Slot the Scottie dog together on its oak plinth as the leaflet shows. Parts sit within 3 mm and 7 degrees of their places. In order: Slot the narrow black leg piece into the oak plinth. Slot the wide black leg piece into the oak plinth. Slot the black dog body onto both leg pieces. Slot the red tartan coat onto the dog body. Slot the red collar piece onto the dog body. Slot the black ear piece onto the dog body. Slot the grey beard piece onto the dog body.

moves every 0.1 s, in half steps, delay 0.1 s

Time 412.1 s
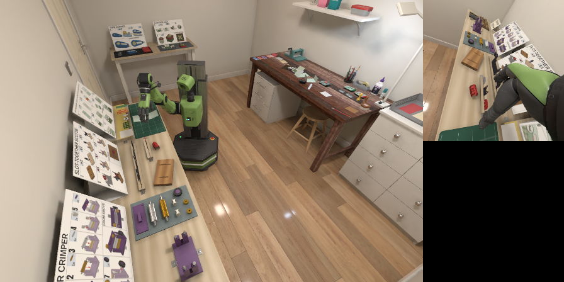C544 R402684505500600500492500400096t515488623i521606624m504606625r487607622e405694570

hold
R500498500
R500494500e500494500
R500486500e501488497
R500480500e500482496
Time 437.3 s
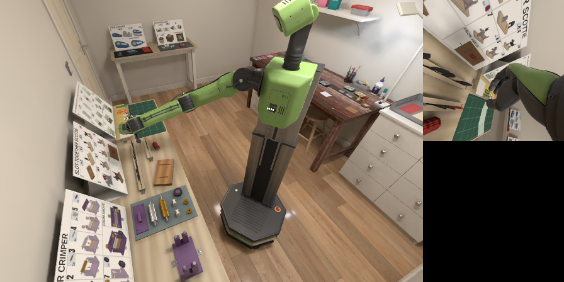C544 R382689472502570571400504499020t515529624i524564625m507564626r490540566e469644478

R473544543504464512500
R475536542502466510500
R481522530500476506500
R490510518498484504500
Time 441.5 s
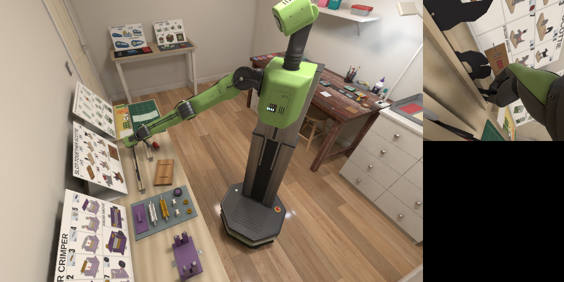C544 R371722478474577558409500459000t515539624i524553625m507552626r490540562e469649467

R502474498506502502500
R502476498504500504500t501515495r500501497
R500486500
R500496500
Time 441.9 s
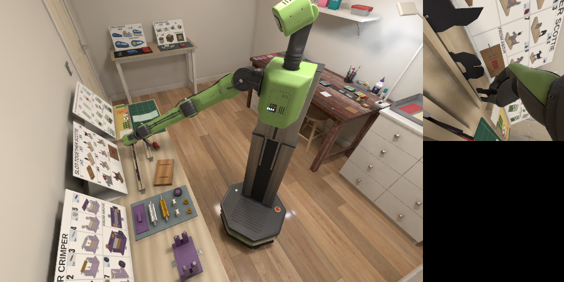C544 R372717478473575561408499460000t516539624i524553625m507551626r490541559e471649474

Ri499495498m498492495r500501498
hold
hold
hold
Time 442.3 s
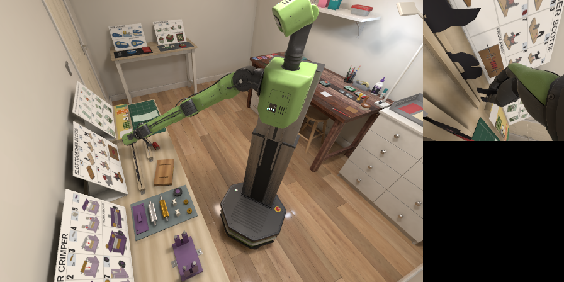C544 R371717478473574561408499460000t516539624i524553625m506551626r490542556e472649475

hold
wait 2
R502500502
hold
hold
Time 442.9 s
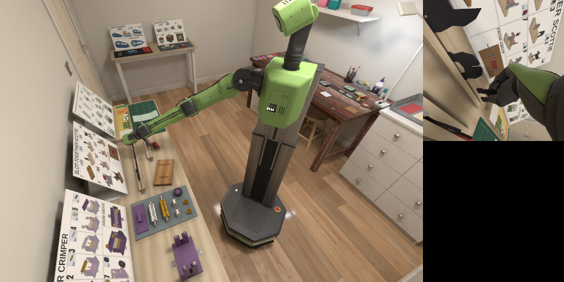C544 R372717478473574561408499460000t516539624i524553625m506551625r490542556e472649475

hold
R504492492506496500500
R512486486510488500500
R522482480516480500500
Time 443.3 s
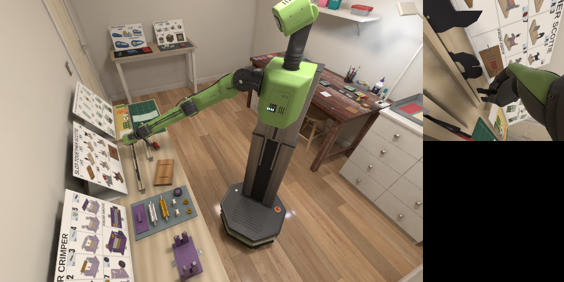C544 R372716477471573562409500458000t516539624i524553625m506551625r490542556e472650476

R530480477518472502500
R535482471516466502500
R535484469514466502500
R537486467512466500500
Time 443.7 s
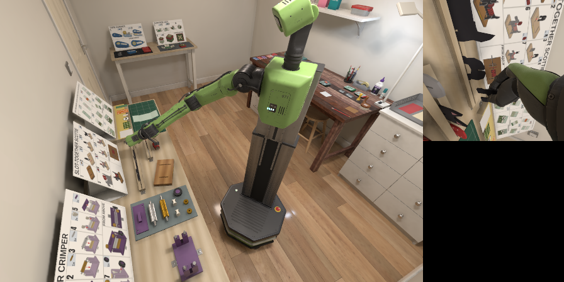C544 R378712472457565563420505440000t516539624i524553625m506551625r490542556e476648489

R541486465512464498500
R545488461512464498500
R547486457512464496500t500514495i498495498r500501500
R553484453510466496500
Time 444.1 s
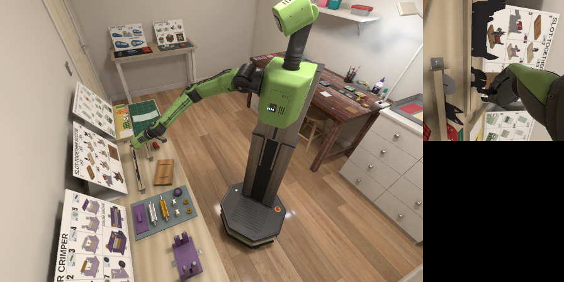C544 R386708464442560555438512422000t516539624i524553625m506551625r490542556e477642499

R557484449510464496500
R563484445510464494500
R569484441510464494500
R573482437506466492500
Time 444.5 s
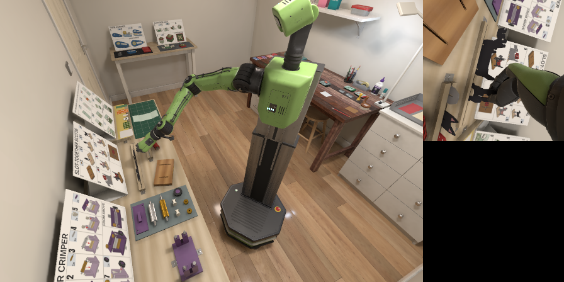C544 R398704453431558543461520410000t515539624i523554625m506551625r490543556e475632504

R577482432504464492500
R579482430500464490500
R579484430498466488500
R575486429492468486500
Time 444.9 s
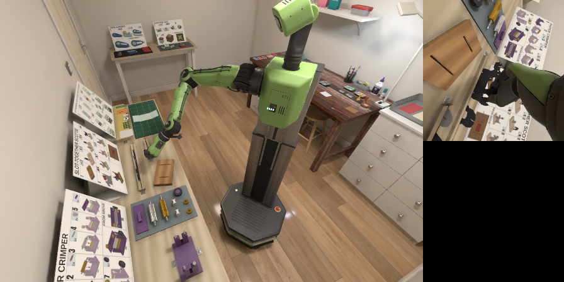C544 R414701437425561526486524404000t515539624i523554625m506551625r490543556e471622505

R571490431488468486500t499514495
R563494439486470482500
R555498449482474482500
R539500463484482484500
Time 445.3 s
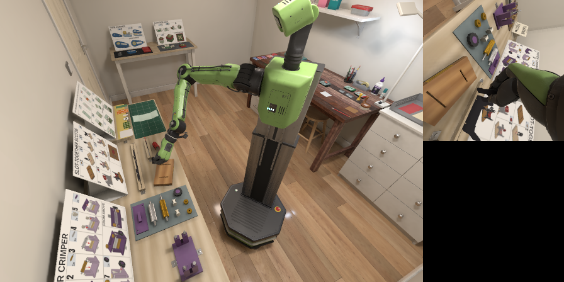C544 R429699423430571504511516402000t515539624i523554625m506551625r490543556e468616503

R522502478488488488500
R508502490
hold
hold
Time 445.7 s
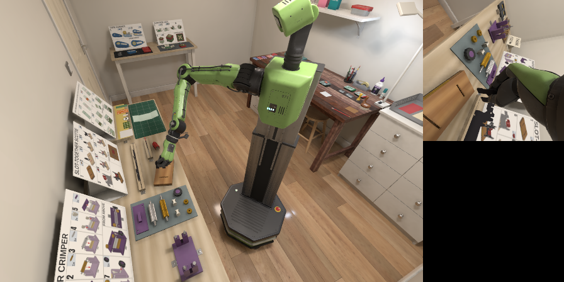C544 R433700419435576494519509402000t515539624i523554625m506551625r490543556e468616503

hold
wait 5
R500504498
R500516498e498514498
R500534500e500532500
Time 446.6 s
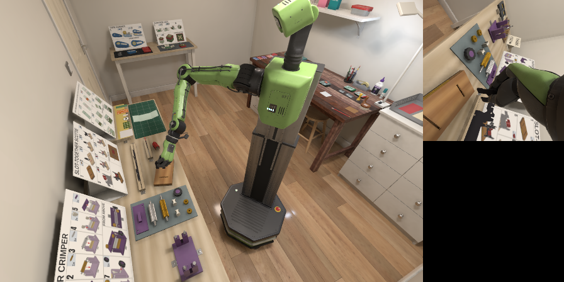C544 R433701419435576494518508402000t515539624i523554625m506551625r490543556e468617503

R500548500e504550504
R500554500e508560506
R498554498e508558506
R500548496e502548502
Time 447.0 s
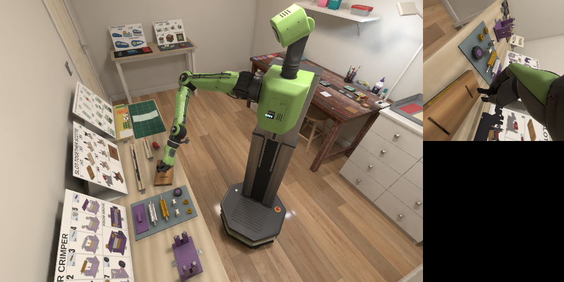C544 R433711419435575494519508402000t515539624i523554625m506551625r490543556e469626503

R500536496e492528492
R500518496
hold
hold
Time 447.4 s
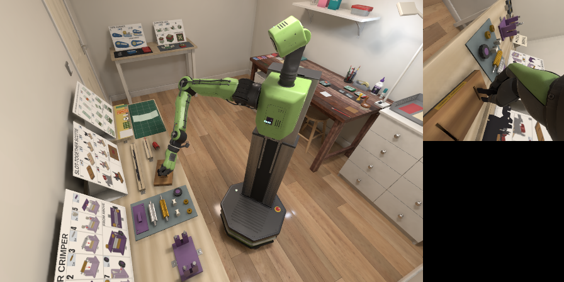C544 R433717419435576494518508402000t515539624i523554625m506551625r490543556e468633502

hold
hold
hold
hold
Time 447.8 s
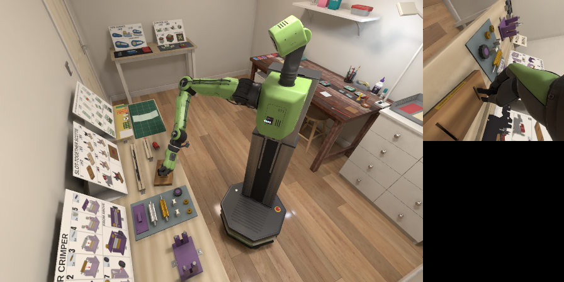C544 R433717419435576494519508402000t515539624i523554625m506551625r490543556e468633503

hold
R500508500496496496500
R500516502492492492500t498514494
R500514502
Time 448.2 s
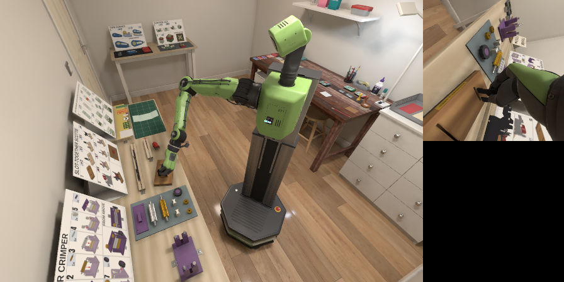C544 R433718419436577491521506402000t515539624i523554625m506551625r490543556e469634503

R500508502496498498500
R498504500496500500500
R498502498
R502502498
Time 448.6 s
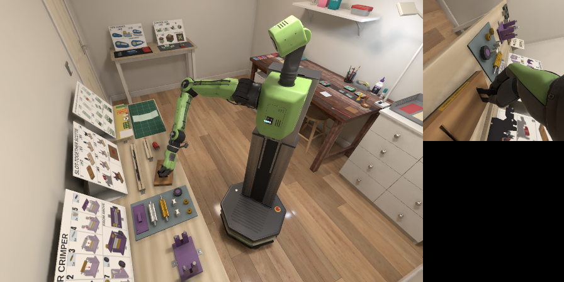C544 R432719419438577488522502403000t514539624i523553625m506551626r490543556e470636504

R506502498
R502500498
R496500500500500500500
R498500502502500500500t500514495
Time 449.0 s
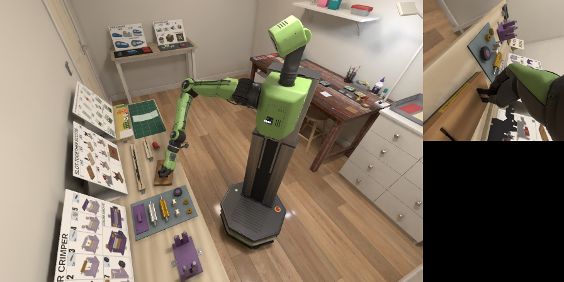C544 R433720419438577487522502403000t514539624i523553625m506551626r490543556e471637505

R504502504504500500500
R502500504
R496500502
R500500500
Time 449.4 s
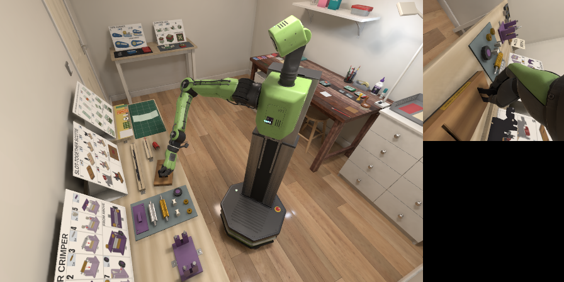C544 R433720419438577489522504403000t514539624i523554625m506551625r490543556e470636504

R504500498
R502502498498500500500
R496502498496500500500
R500500498
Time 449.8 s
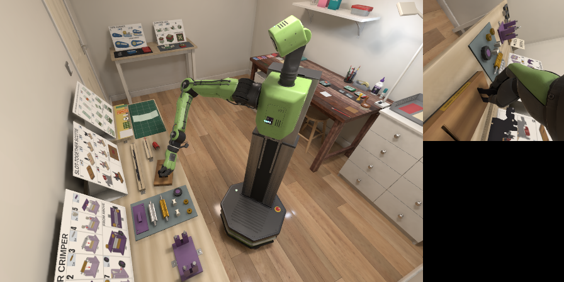C544 R433720419438577488522502403000t514539624i523554625m506551625r490543556e471637505

R504500496
R502500498
R496500500
R498500502
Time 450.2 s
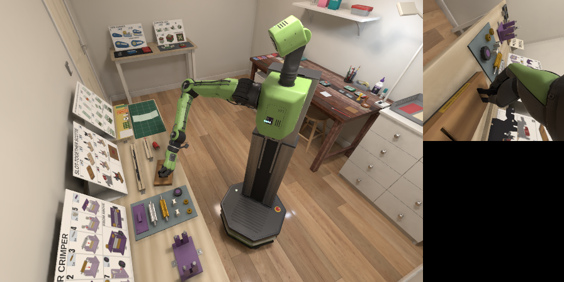C544 R433720419438577487522502403000t514539624i523554625m506551625r490543556e471638505

R504500504502500500500
R502500504
R498500502502500500500
R500502500
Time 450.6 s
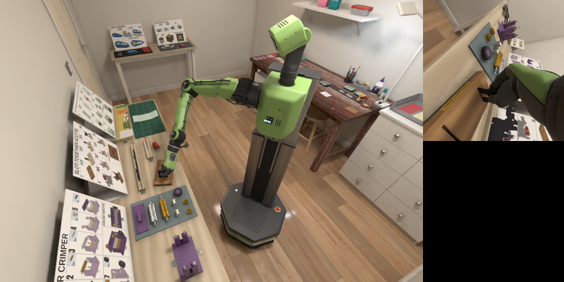C544 R433720419438577488522502403000t514539624i523554625m506551625r490543556e471637505

R504502498
hold
R500502500498500500500
R498502500
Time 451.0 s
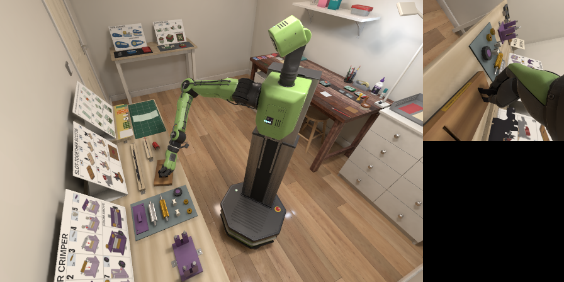C544 R433720419438577488522503403000t514539624i523554625m506551625r490543556e471637505

hold
hold
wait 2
R500502500498500500500
R500506500496498500500
